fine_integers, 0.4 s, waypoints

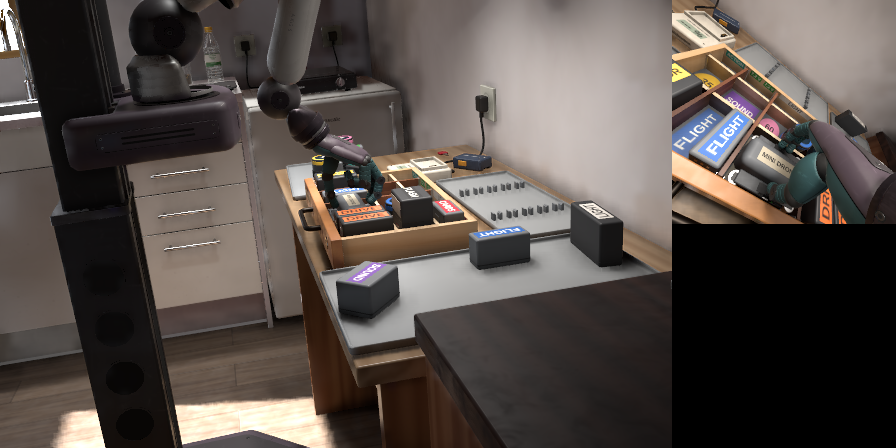R 350 46 828, 1 0 -100, 100 -8 1, 52, tips 15 13 124, 24 80 126, 7 81 126, -10 40 66, -21 39 59. Base. Camera 68 -1181 1195, 19 93 -31, 97 -23 -10
34986,4566,82816,23062,21246,48,5243,1499,1309,12447,2389,8034,12565,654,8070,12559,-966,4035,6588,-2105,3872,5925,0,0,0

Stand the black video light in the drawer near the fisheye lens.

38680,1067,89153,23098,21200,41,4547,1499,1707,12398,2389,7730,12515,654,7766,12509,-976,4066,6520,-2082,3873,5843,-1,11,0
